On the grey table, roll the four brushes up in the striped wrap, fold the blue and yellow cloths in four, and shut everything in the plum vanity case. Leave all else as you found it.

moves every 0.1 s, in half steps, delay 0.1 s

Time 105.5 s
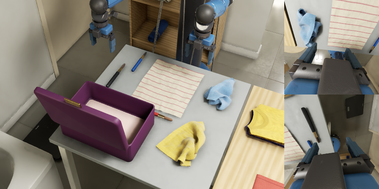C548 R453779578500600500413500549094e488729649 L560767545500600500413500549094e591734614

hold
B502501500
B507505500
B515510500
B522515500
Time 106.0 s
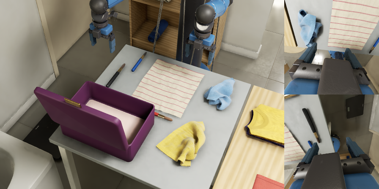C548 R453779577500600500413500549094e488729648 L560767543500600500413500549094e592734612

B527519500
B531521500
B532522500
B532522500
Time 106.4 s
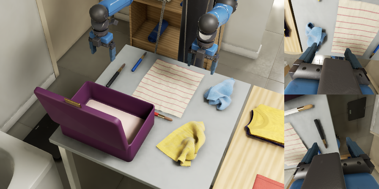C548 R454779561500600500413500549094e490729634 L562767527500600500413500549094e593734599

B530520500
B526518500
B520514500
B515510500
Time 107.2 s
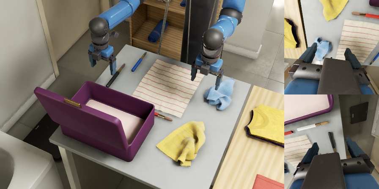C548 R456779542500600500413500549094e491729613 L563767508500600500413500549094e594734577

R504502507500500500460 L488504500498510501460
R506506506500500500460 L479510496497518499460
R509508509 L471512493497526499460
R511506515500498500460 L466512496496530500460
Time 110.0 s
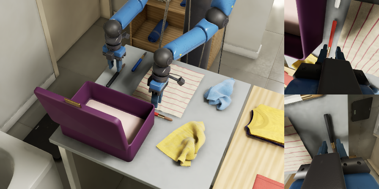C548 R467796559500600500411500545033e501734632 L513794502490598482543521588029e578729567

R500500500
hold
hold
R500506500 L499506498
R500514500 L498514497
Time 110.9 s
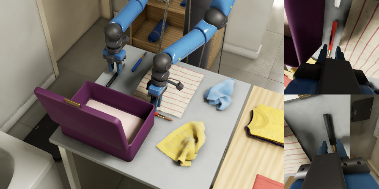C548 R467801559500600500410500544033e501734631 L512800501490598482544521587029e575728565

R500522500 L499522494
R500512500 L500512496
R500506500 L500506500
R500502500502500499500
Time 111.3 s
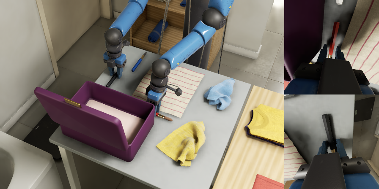C548 R467807559500600500410500544033e501734630 L512806499490598482544521587029e573727563

L500500500
R500498500
R501498502500500500495 L500500500500500500495
hold
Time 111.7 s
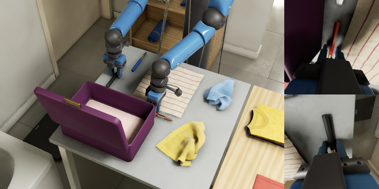C548 R467807559500600501410500544033e500733630 L511806499490598482544521587029e573727563

R500500500500500500495 L501498502500500500495
hold
R500500500498500501495 L500500500500500500495
hold
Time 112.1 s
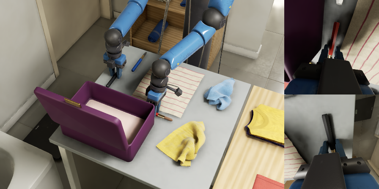C548 R467807559500600500410500544024e500733630 L512806499490598482544521587019e573727563

R500498500500500500495 L500500500498500501495
hold
R500500500500500500495 L500500500500500500495
hold
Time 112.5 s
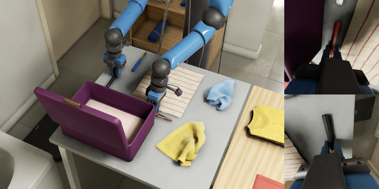C548 R467807559500600500410500544017e500733630 L511806499489598481544522587015e574727563

R500500500500500500495 L500500500500500500495
hold
R502500499500500500495 L500500500500500500504
hold
R500500500500500500504
hold
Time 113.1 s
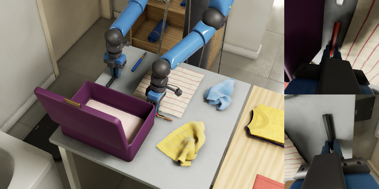C548 R467807559500600500410500544016e500733630 L511806499490598481544521587014e574727563

hold
R500492500500496500500 L504492503
R501480502500490500500 L506482506
R501464502500480500500 L508468514
R503454501500472500500 L510458522
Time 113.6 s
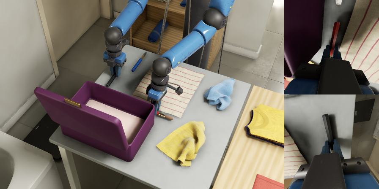C548 R467804559500600500408500539016e501734631 L512803500490598481544521587014e575728564

R504458500500470500500 L514464533502498499500
R509470500500468500500 L514476542
R512480500502468499500 L517488550502500499500
R512486500502468499500 L519494554
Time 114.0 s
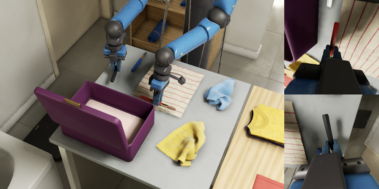C548 R469796559500600500401500516016e501734632 L515797508490598482543521588014e580731570

R513490499500468500500 L519498558502500499500
R513492499500468500500 L519502558
R513494499500468500500 L519504554503500498500
R515494498500468500500 L518506549
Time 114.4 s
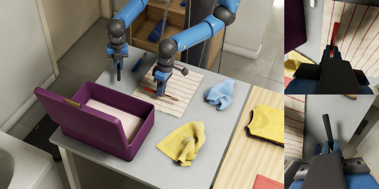C548 R472794559500600500400500491016e502734632 L519796521491598483544520588014e588733578

R515496498500468500500 L514508542
R513496499499468498500 L510510534
R514496501499468498500 L506514524502498499500
R514498501500468500500 L505516518
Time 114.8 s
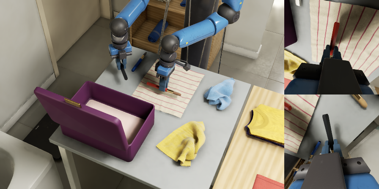C548 R475793559501600500406501467016e502734633 L522798529491598484544518588014e593734583

R513500499500466500500 L503520510
R515500498500468500500 L502522503
R513500499500472500500 L501518502
R512500500500476500500 L501516502
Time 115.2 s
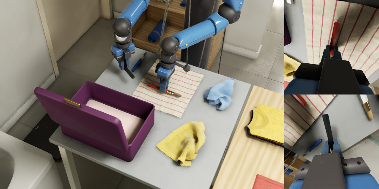C548 R478793558500600500417500445016e503734634 L523803531492598484543518588014e594734584

R507498501500482500500 L500512500
R504498500500490500500 L500506500
R503500501500496500500
hold
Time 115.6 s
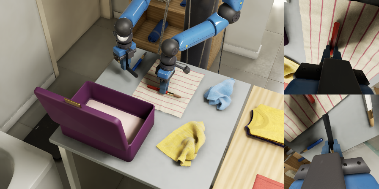C548 R479792558500600500424500435016e503734634 L523805531492598484543518588014e594734583

hold
hold
L500500500500500500510
hold
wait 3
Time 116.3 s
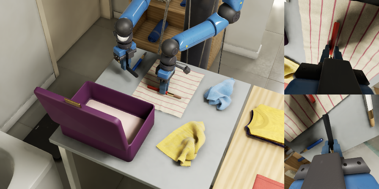C548 R480793558500600500424500435016e503734635 L523805531492598484543518588024e594734583

hold
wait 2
R507500496500494500500 L501488502
R517500493500488500500 L503474501
R534500488500482500500 L508458498
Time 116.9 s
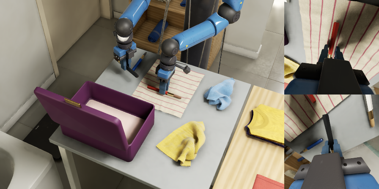C548 R480793558500600500425500434016e503734634 L523804531492598484543518588024e594734584

R551502481500476500500 L518446492
R569504473500476500500 L535450476502500499500
R580506467499478498500 L548462459505500497500
R583506465499482498500 L555472446505500497500
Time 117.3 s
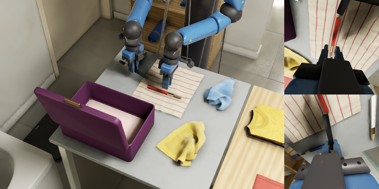C548 R491793554500600500437500423016e504734632 L527794529492599485543517589024e596734585

R582506463499484498500 L557478443503500498500
R584506462499486498500 L559482442504500495500
R583506465500486500500 L560482444504500495500
R582510466500486500500 L561482441505500497500
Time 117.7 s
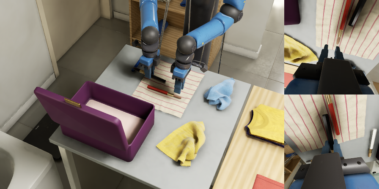C548 R509795546500600500447500415016e506733626 L540789517494599489544513589024e596734583

R577518466499488498500 L559484437505500497500
R559532474499492498500 L547488441504500495500
R536544482499496498500 L532492450504500495500
R516538491 L517496465
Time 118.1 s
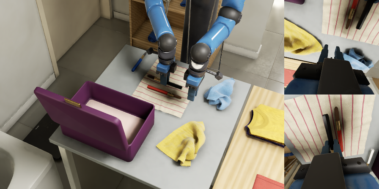C548 R526800539500600500455500411016e510731617 L552785503496600493544508589024e593733577

R503524498 L507498480502500499500
R499512503 L502498492
hold
hold
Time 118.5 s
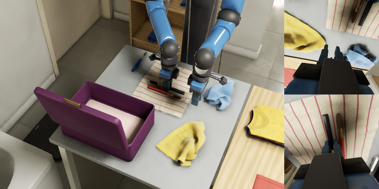C548 R528806538501600500456500410016e511730614 L555785498497600495544506589024e592733572

hold
R500500500501500502510
R500500500501498502506
hold
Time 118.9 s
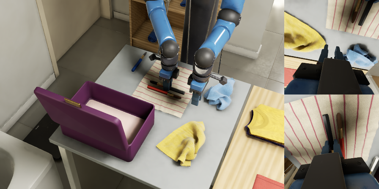C548 R528806538500600500456500410016e511730614 L555785498497600495544506589024e592733572

hold
hold
hold
hold
hold
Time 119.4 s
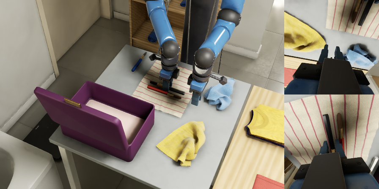C548 R528806538500600500456500410026e511730614 L555785498497600495544506589024e592733572

hold
hold
hold
R500486500
R497472499499502498500
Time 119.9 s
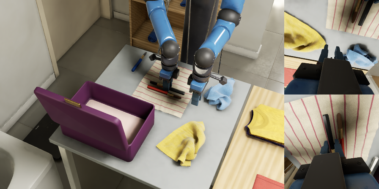C548 R528806538500600500456500410022e511730614 L555785498497600495544506589024e592733572

R486454496497502499500
R470444492497502502500
R446454485495502503500
R423472481493502504500 L500500500
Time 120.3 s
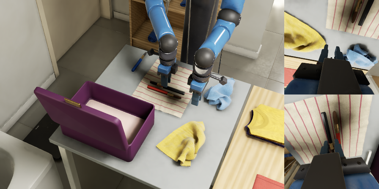C548 R524797537500600498455498411022e510731616 L555785498497600495544506589024e592733572

R416482481492502507500
R413488480491500508500
R413492480490500506500
R413492480491502505500
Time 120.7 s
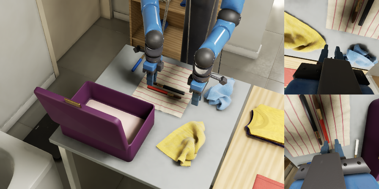C548 R507792532496600492455491411022e506731617 L555785498497600495544506590024e592733572

R412492478492502507500
R414496477491502508500
R415498479490502506500
R417502478491500505500
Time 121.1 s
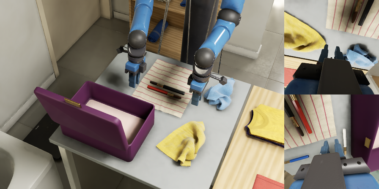C548 R487791528492599485454484413022e502731615 L555785498497600495544506590024e592733572

R431514479493500504500
R446526482
R467526486
R484520493
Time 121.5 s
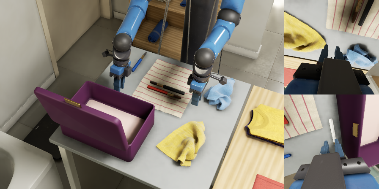C548 R472794523490598481454478414022e498729611 L555785498497600495544506589024e592733572

hold
R500502500
hold
hold
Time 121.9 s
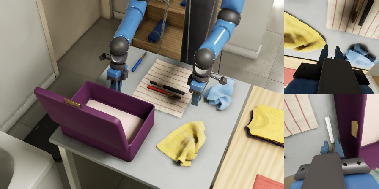C548 R469797522490598481454478414022e497729610 L555785498497600495544506589024e592733572

R500504500498500501506
R499512498
R497522495
R496530493
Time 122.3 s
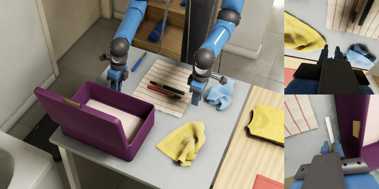C548 R469799522489597480454477414028e496728609 L555785498497600495544506589024e592733572

R496532493
R498528492
R498520497
R499512498
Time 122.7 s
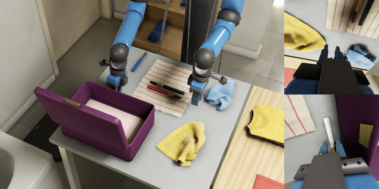C548 R469805520489597480454477414028e496727606 L555785498497600495544506589024e592733572

hold
hold
hold
R500500500500500500495
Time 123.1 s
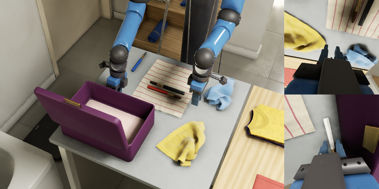C548 R468806520489597480454477414028e495727606 L555785498497600495544506589024e592733572

hold
hold
hold
R500500500500500500495
hold
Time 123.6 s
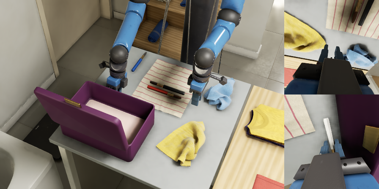C548 R468806520489597480454477414018e495727606 L555785498497600495544506590024e592733572

R500498500500500500495
hold
R501500502500500500495
hold
